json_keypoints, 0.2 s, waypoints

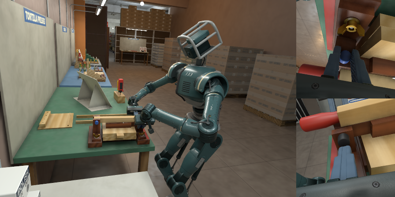R 409 -25 888, 4 96 -29, 100 -4 1, 0. L 413 94 892, -1 -67 -75, 100 -3 1, 19. Base. Camera 708 1104 1387, -29 -91 -29, -96 28 8
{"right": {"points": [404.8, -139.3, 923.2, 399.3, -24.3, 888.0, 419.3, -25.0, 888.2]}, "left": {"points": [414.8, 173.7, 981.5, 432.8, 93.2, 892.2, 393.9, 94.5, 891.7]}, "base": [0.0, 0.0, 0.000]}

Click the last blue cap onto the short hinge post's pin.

{"right": {"points": [404.3, -142.4, 924.6, 398.8, -27.4, 889.4, 418.8, -28.1, 889.6]}, "left": {"points": [414.9, 174.5, 981.4, 428.0, 94.1, 892.2, 398.7, 95.1, 891.8]}}
